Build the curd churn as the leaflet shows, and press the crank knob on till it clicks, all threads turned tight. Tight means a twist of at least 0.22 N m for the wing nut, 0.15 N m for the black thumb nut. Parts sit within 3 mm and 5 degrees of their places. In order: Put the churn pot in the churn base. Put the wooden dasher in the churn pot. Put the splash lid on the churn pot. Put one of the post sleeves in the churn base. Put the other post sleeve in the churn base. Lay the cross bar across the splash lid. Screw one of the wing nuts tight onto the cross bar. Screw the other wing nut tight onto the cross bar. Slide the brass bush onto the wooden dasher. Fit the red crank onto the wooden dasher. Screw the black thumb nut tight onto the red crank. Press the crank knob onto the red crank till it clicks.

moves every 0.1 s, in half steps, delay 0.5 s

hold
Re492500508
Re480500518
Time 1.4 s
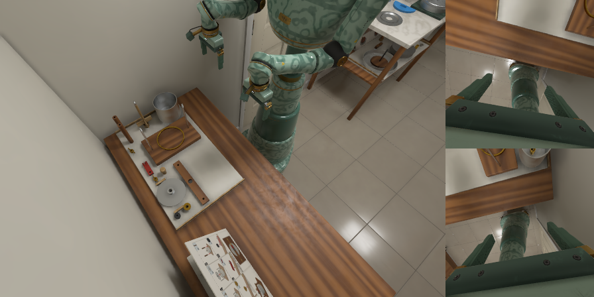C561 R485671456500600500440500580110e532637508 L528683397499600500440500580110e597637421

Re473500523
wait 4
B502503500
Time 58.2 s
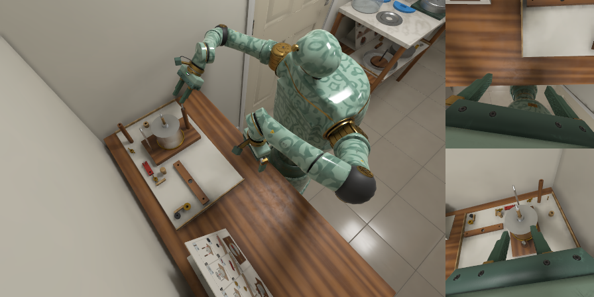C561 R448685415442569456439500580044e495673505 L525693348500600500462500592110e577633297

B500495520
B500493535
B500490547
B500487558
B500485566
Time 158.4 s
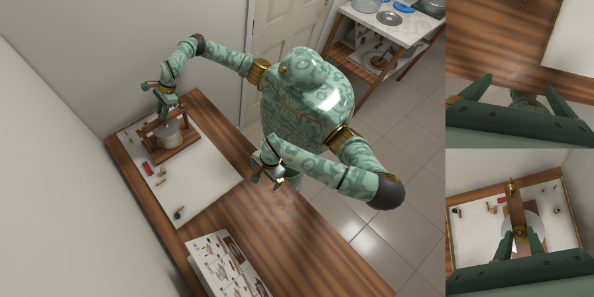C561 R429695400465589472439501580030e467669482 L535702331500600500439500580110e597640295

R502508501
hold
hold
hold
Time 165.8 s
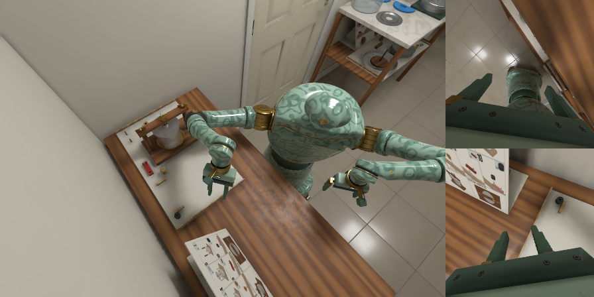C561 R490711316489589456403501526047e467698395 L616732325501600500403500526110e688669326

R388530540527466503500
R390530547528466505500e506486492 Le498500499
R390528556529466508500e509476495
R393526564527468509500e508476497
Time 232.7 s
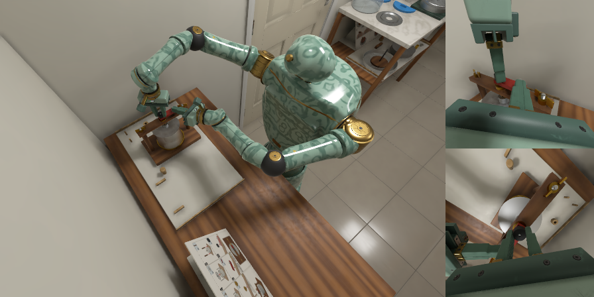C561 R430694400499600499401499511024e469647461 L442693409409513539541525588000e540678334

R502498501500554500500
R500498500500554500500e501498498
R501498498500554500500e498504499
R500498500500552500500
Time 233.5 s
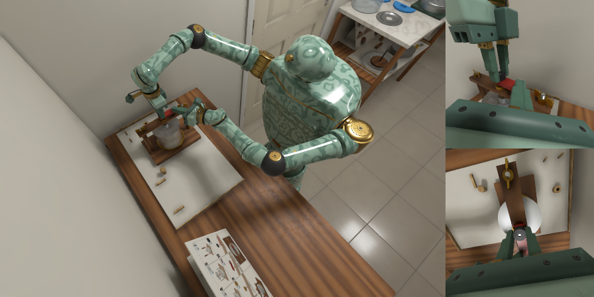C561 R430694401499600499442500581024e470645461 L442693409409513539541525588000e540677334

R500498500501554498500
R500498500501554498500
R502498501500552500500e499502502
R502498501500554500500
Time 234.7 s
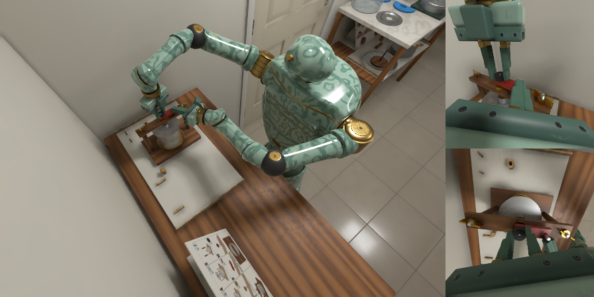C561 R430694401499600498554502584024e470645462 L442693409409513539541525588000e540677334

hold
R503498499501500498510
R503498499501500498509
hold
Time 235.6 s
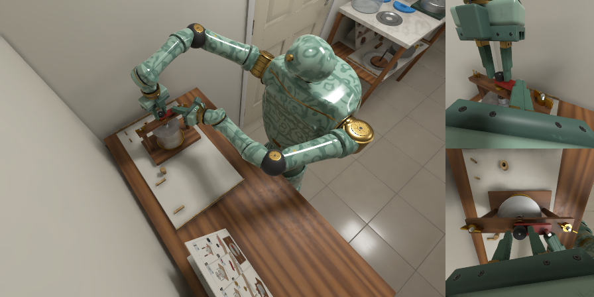C561 R430694400500600498565501576033e470644461 L442693409409513539541525588000e540677334

R500498500501410503500
R502500501502396501500
R500500500500394500500
R500500500500394500500
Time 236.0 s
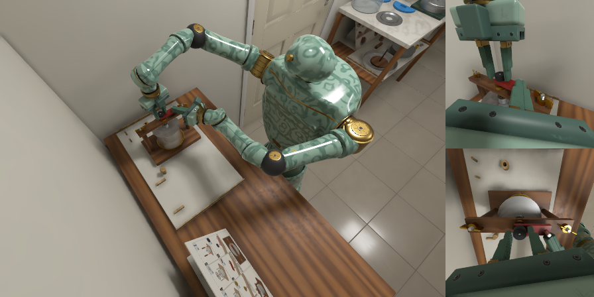C561 R430694400500600499561501579033e470644461 L442693409409513539541525588000e540677334

R502500501500392500500
R502500501500394500500
R500500500500392500500
R500500500499394502500
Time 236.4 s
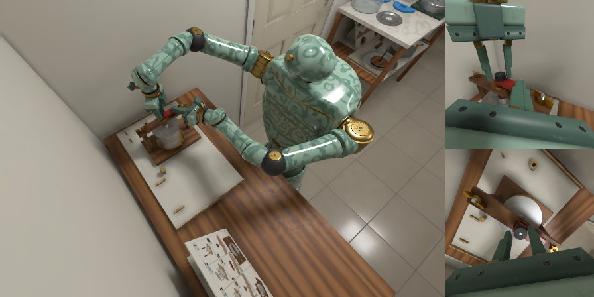C561 R430694400500600499498501600033e468648462 L442693409409513539541525588000e540677334

R500500500501394503500
R500500500502394501500
R502498501500394500500
R502498501499394502500
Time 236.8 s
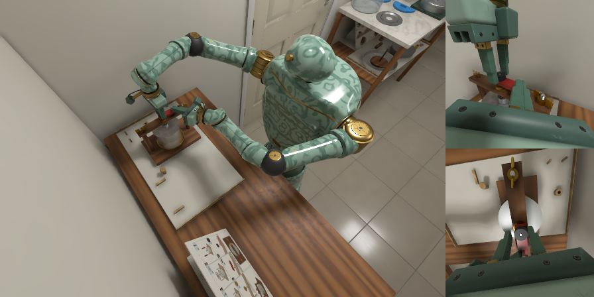C561 R430694400500600499425501566033e466654462 L442693409409513539541525588000e540677334

R500500500499394502500 L502502501
R500500500502392501500
R500500500502394501500e498508495
R501500498500394500500e501498498
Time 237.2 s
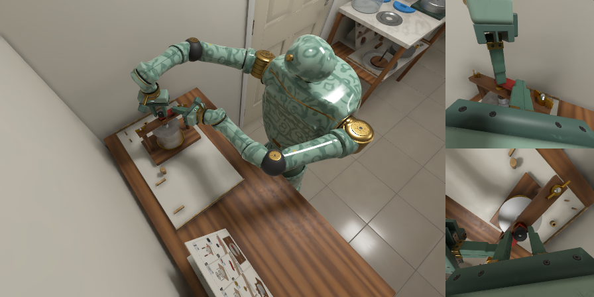C561 R430694400500600499400500499033e465660461 L442693409409513539541525588000e540677334

R500498500499392502500e501496503
R502498501499394502500 L500500500
R502500501500392500500e498504499
R500500500500394500500e500496500
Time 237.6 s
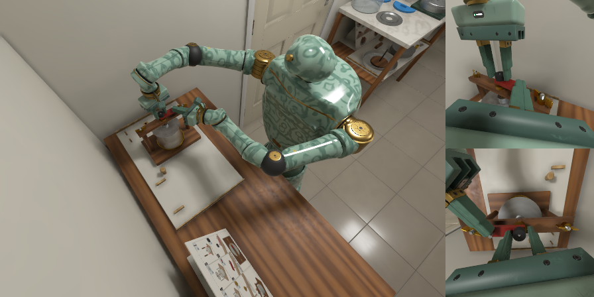C561 R430694401500600499441499420033e464665460 L442693409409513539541525588000e540678334

R500498500499394502500e501498503
R502498501499392502500e500498500
R502502501502402501500e500502500
R500500500500438500500
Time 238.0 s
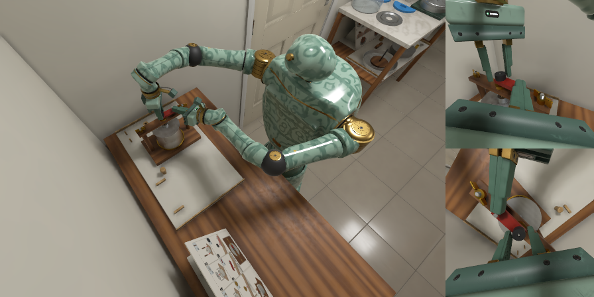C561 R430694401500600499519499402033e464665459 L442693409409513539541525588000e540678334

R500498500500478500467
hold
R500500500 L500502500
hold
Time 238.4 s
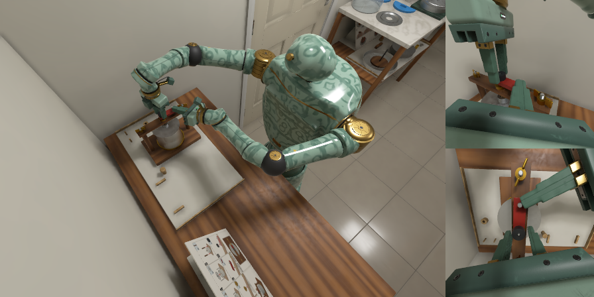C561 R430694401500600499584500446033e464665460 L442693409409513539541525588000e540677334

R500500500500504500500
R500500500500522500500 L500500500
R500500500500542500500
R500500500500550500500
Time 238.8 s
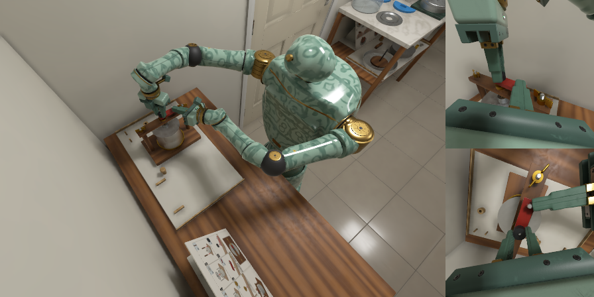C561 R430694401500600499593500463024e464665459 L442693409409513539541525587000e540677334

R502500501500552500500
R502500501500550500500
R500500500500550500500
R500500500500550500500
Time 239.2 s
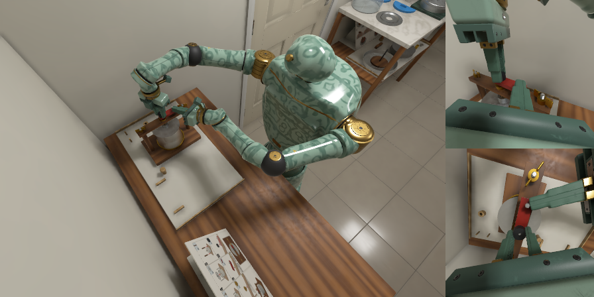C561 R430694400500600499590500456024e464665459 L442693409409513539541525588000e540678334

R500500500500552500500
R500500500500552500500 L500502500
R502500501500550500500
R502500501500550500500
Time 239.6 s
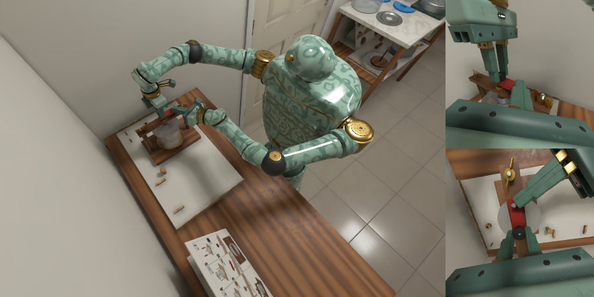C561 R430694401499600499563500422024e464662460 L442693409409513539541525588000e540678334

R500500500501550498500 L499500502
R501500498501550498500
R501500498501550498500
R502500501500550500500
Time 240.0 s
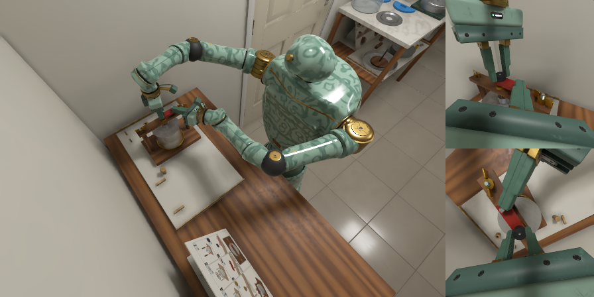C561 R430694401499600499528499404024e465660461 L442693409409513539541525588000e540677334

R502500501500546500500
R500500500501530498500
L500500500
hold
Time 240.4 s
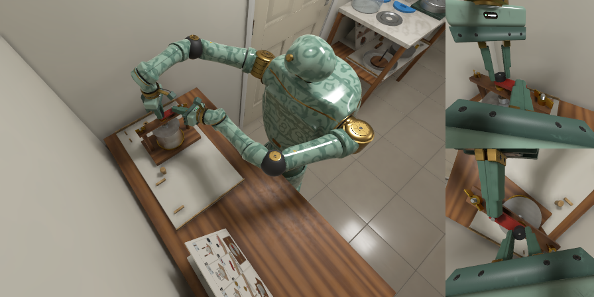C561 R430694400499600499489499401024e465657462 L442693409409513539541526588000e540677334

hold
R502500501500510500500
R502500501500522500500
R502500501501528498500
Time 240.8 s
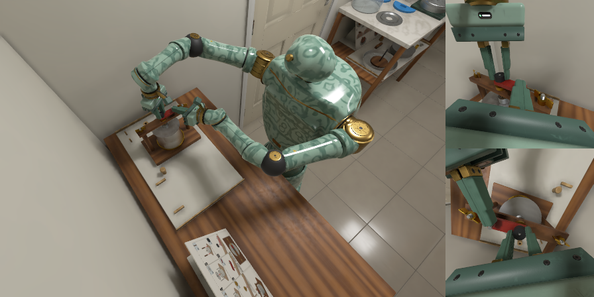C561 R430694400499600499462499407024e466655462 L442693409409513539541526588000e540677334

R500500500501526498500
R500500500501520498500
R502500501500512500500
R502500501500510500500
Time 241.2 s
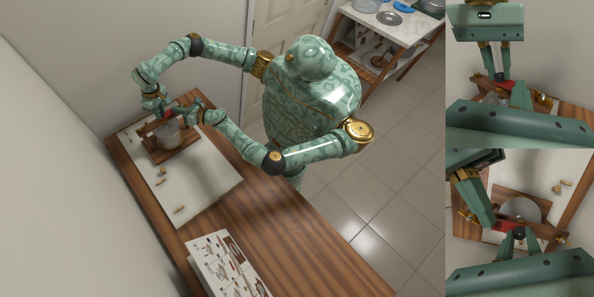C561 R430694401499600499457498410024e466655462 L442693409409513539541525588000e540677334

R500500500501510498500
R501500498501508498500
R503500499501508498500
R502500501500510500500
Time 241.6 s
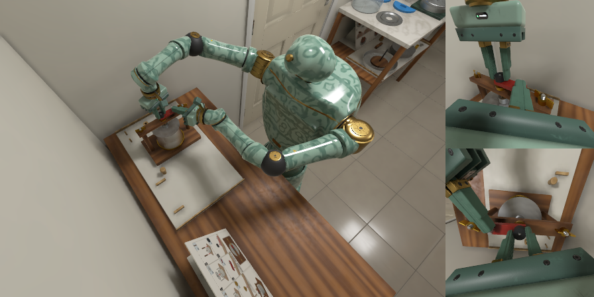C561 R430694401499600499443498418024e466654462 L442693409409513539541526588000e540677334

R502500501500510500500
R500500500501508498500e503490497
R500500500501510498500
R503500499501510498500
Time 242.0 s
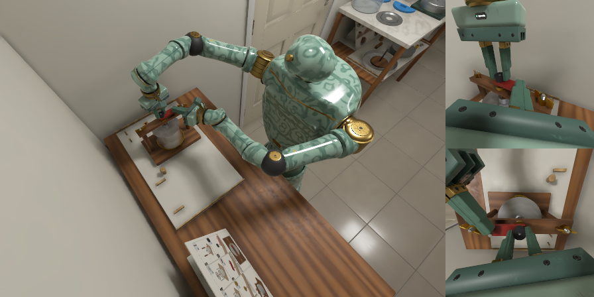C561 R430694401499600499437498422024e466654462 L442693409409513539541526588000e540677334

R502500501501508498500
R502500501501508498500
R503500499501510498500
R501500498501510498500
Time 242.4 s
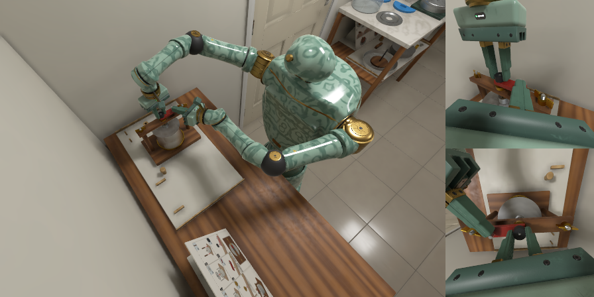C561 R430694401499600498432498427024e467652462 L442693409409513539541526588000e540677334

R500500500501510498500
R502500501501510498500
R502500501501510498500
R502500501501516498500
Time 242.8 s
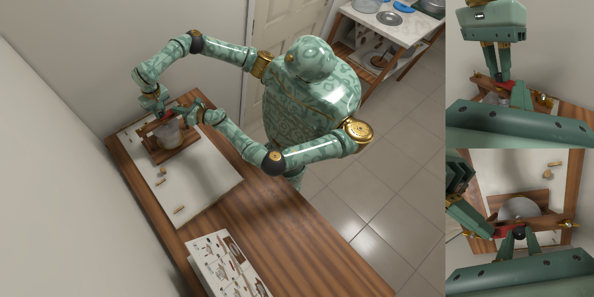C561 R430694401499600498427498432024e467652462 L442693409409513539541526588000e540677334

R503500499501524498500
R501500498501526498500
R500500500501528498500
R502500501501528498500
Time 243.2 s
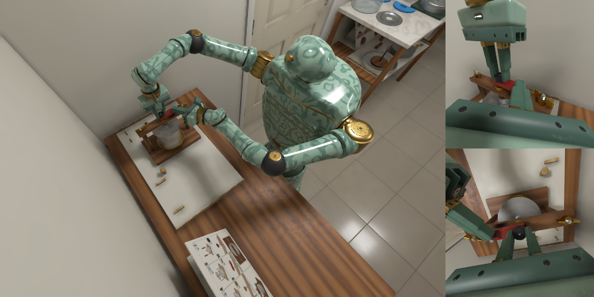C561 R430694401499600498422498437024e467651462 L442693409409513539541526588000e540677334

R502500501501526498500
R500500500501518498500 L501500503
R501500498501512498500
R503500499501510498500
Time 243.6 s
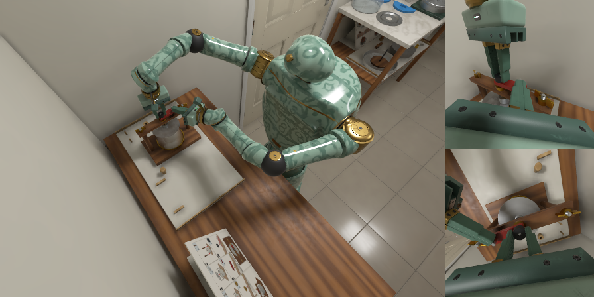C561 R430694401499600498412499452024e468650462 L442693409409513539541526588000e540677334

R502500501500510500500
R502500501501510498500
R500500500501510498500
R501500498501516498500
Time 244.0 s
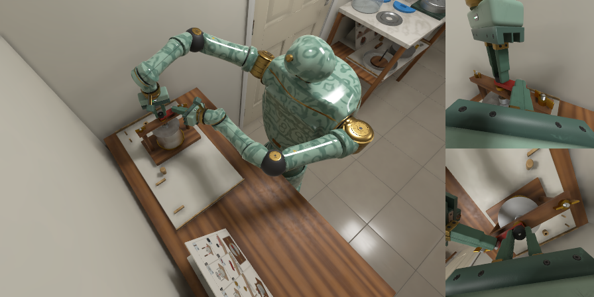C561 R430694401499600499405499467024e468649462 L442693409409513539541526588000e540677334

R502500501501522498500
R502500501500520500500
R502500501500514500500
R500498500501510498500
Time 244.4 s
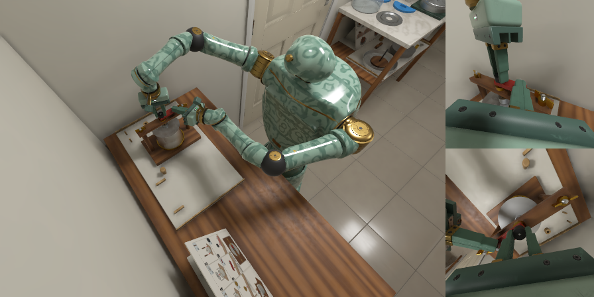C561 R430694401499600499403499475024e468649462 L442693409409513539541526588000e540677334

R500498500501508498500
R501500498501508498500
R503500499500510500500
R502498501500510500500
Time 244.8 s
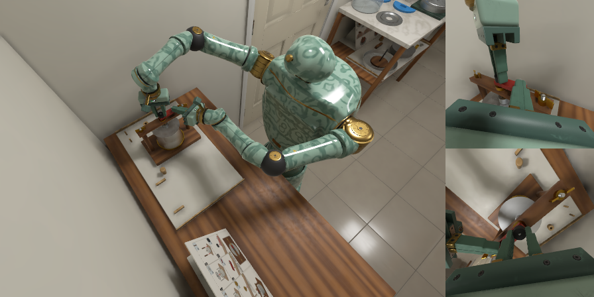C561 R430694401499600499401499488024e469648462 L442693409409513539541526588000e540677334

R500500500501510498500
R500500500501510498500
R500498500500508500500
R500498500500508500500
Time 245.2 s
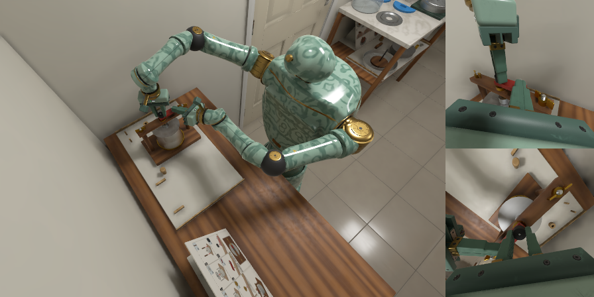C561 R430694401499600499400499495024e469647462 L442693409409513539541526588000e540677334

R500500500500510500500
R501500498500518500500
R501498498500524500500
R500498500501528498500
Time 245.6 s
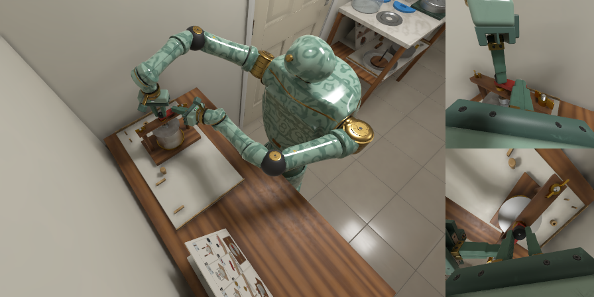C561 R430694401499600499400499502024e469647462 L442693409409513539541526588000e540677334

R500498500501528498500
R501498498500528500500
R503498499500526500500e501500503
R501498498500520500500
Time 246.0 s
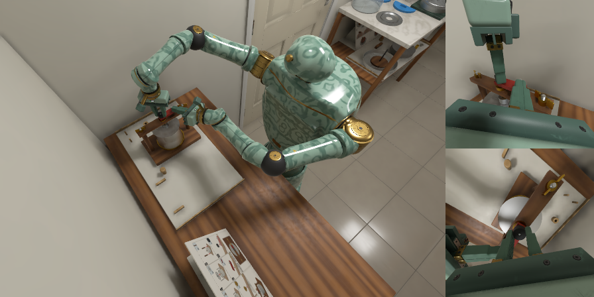C561 R430694401499600499401499513024e469646462 L442693409409513539541526588000e540677334

R500498500498512499500
R500498500498510499500
R501498498500510500500
R501498498500510500500
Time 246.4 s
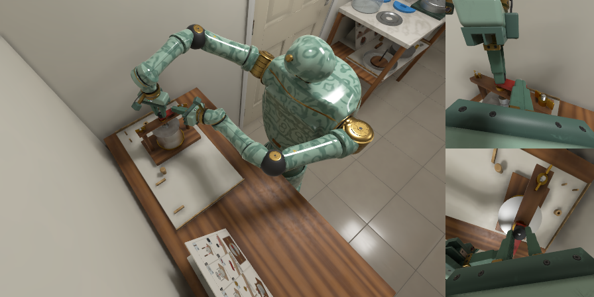C561 R430694401499600499406500533024e470645461 L442693409409513539541526588000e540677334

R501498498500508500500
R500498500500508500500
R500498500500510500500 L501500503
R501498498500510500500e497508501
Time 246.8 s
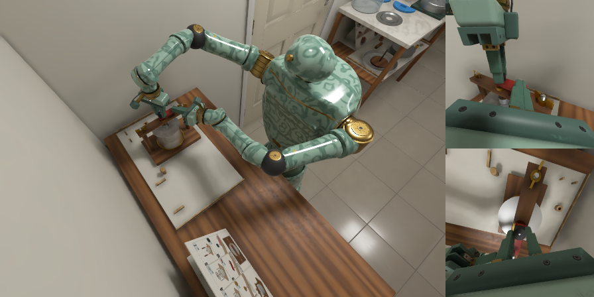C561 R430694401499600499410500543024e469645462 L442693409409513539541526588000e540677334

R501498498500508500500
R500498500500508500500
R500498500500512500500
R500498500500518500500
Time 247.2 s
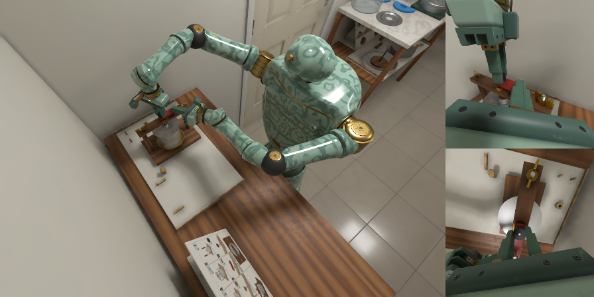C561 R430694401499600499413500548024e470645461 L442693409409513539541526588000e540677334

R500498500500522500500
R501498498500520500500
R500500500500498500500
hold
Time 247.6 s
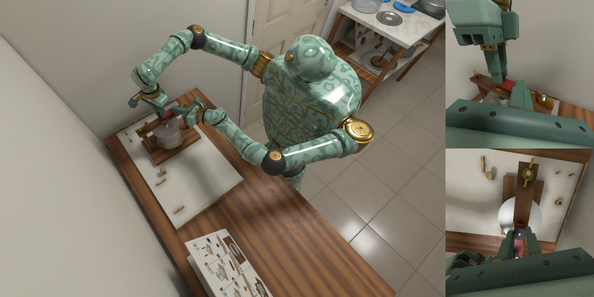C561 R430694401499600499416500554024e469646461 L442693409409513539541526588000e540677334

hold
R500498500500500500500
hold
hold
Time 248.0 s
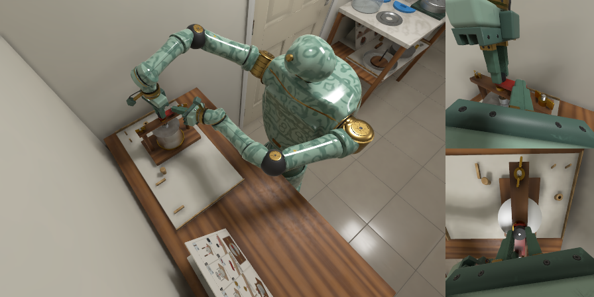C561 R430694401500600499424500565024e470645461 L442693409409513539541526588000e540677334

R502498501500510500500
R502498501500524500500e497506501
R500500500500522500500
R500498500500510500500
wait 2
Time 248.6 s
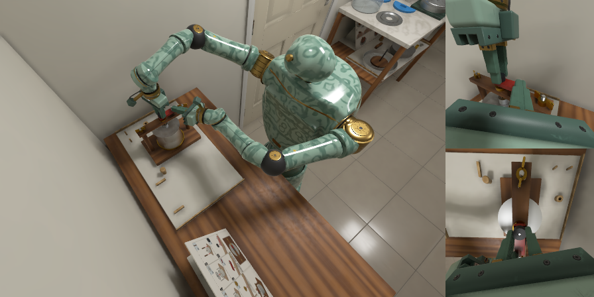C561 R430694401500600499422500562024e469645461 L442693409409513539541525588000e540677334

R500498500500508500500
R501498498500514500500
hold
hold
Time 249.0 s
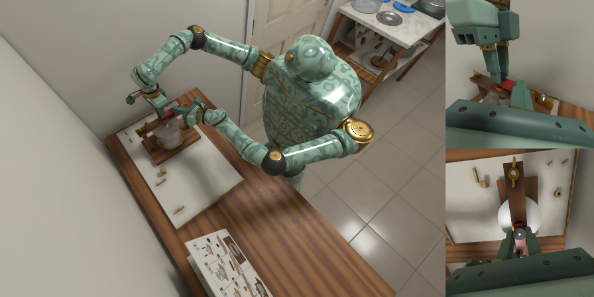C561 R430694401500600499430501571024e469646462 L442693409409513539541525588000e540677334

hold
R502498501500510500500
R502498501500516500500
hold
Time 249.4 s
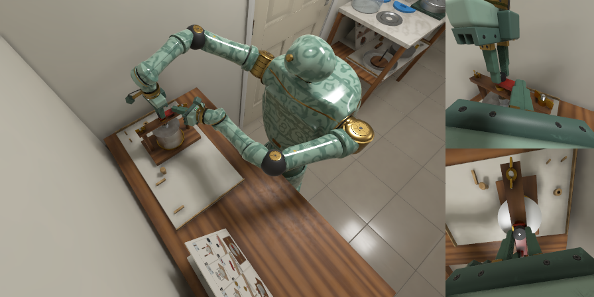C561 R430694401500600499433501574024e469646462 L442693409409513539541526588000e540677334

hold
hold
L504496500
L512492496
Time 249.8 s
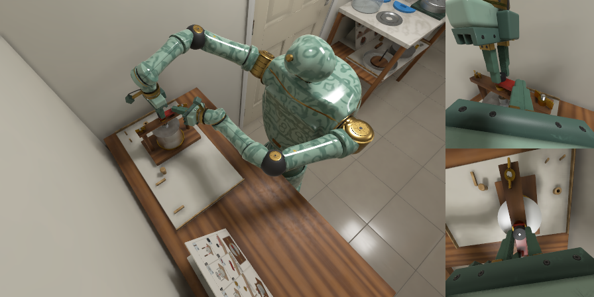C561 R429694401500600499436501576024e469646462 L442693409409513539541526588000e540677334

R503498499500498500500 L526484489
R503498499500494500500 L543478481
R503498499500492500500 L564470470
R503500499500492500500 L573468465e532472438
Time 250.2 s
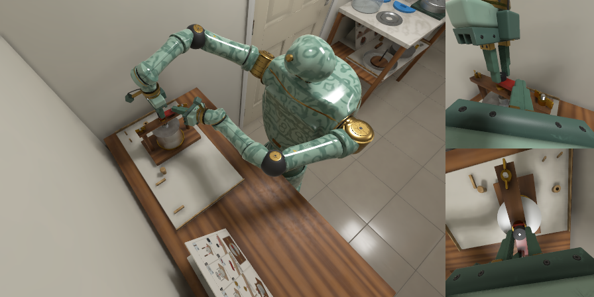C561 R429694401500600499439501579024e469645462 L442693409409513539541525588000e540677334

L549480477
L516492493
R499498502
hold
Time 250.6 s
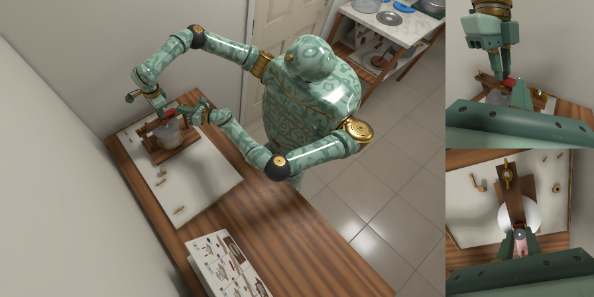C561 R430694401500600499437500578024e469645461 L450689405409514539541525588000e542675328

hold
hold
L504498502
R502498501
